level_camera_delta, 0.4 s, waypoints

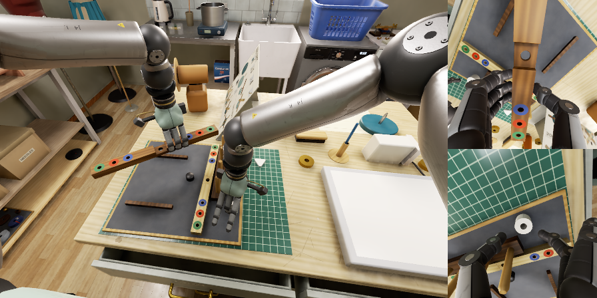R 33 581 323, -1 100 -1, -40 -1 -92, 54, tips 0 -37 145, 23 100 131, 0 35 147, -23 100 131. L -161 448 464, 1 100 -1, -46 1 89, 29, tips 0 24 144, 23 -22 146, 0 -22 146, -23 -22 146. Base. Head 8 46. Camera 672, 0 72 69, 100 0 0

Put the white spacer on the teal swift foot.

R501506499500499499501t500500500i500502498m500501500r500502498 L501499500500500500485t500469485i500517494m500516494r500516494 B500500500
